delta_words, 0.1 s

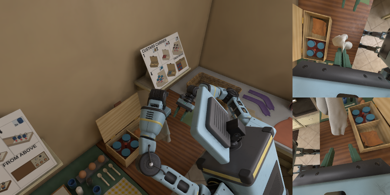R 214 903 853, -49 69 -54, -74 -1 67, 45. L 88 771 713, 14 97 17, 75 0 -66, 2. Base. Camera 1141, 0 65 76, 100 0 0

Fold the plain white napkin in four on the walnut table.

R left 2 down 24 near 5 tipnear 6 tipleft 5 open 1 L right 1 up 6 tipaway 0 open 2 B500500500
